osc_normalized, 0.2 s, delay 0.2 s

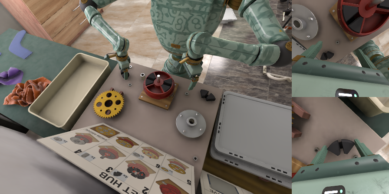R 396 -252 30, 15 -10 -98, -63 -78 -1, 86. L 386 137 151, 8 -7 -99, -77 -64 -2, 110. Base. Camera 842 193 755, -41 -28 -87, -43 90 -9

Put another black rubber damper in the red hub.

[0.000, 0.000, 0.000, 0.000, 0.000, 0.000, -0.40, -0.072, 0.285, -0.080, -0.026, -0.019, 0.243, -1.00, 0.000, 0.000, 0.000]
